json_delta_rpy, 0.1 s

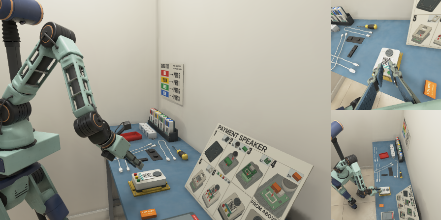R 531 90 944, 25 64 -72, 93 -36 0, 18. Base. Camera 898 -672 1348, -30 93 -22, 95 31 0

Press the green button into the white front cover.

{"arm": {"position": {"x": -0.2, "y": -0.1, "z": 12.5}, "rotation": {"roll": -0.1, "pitch": -0.1, "yaw": -0.3}, "grip": 0.42}}
